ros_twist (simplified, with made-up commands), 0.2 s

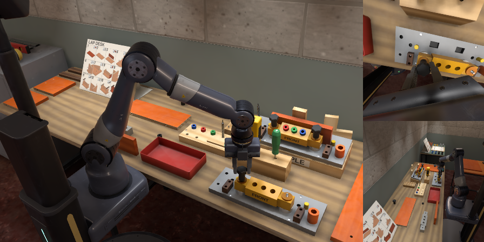R 290 -425 121, 1 0 -100, 49 -87 1, 34. Base. Camera -489 -814 899, 65 53 -55, 58 -81 -9

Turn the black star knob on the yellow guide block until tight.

twist: {linear: {x: 0.000, y: 0.000, z: 0.000}, angular: {x: 0.00, y: 0.00, z: -0.47}}
gripper: {position: 0.024}
cmd_vel: {linear: {x: 0.000, y: 0.000}, angular: {z: 0.00}}
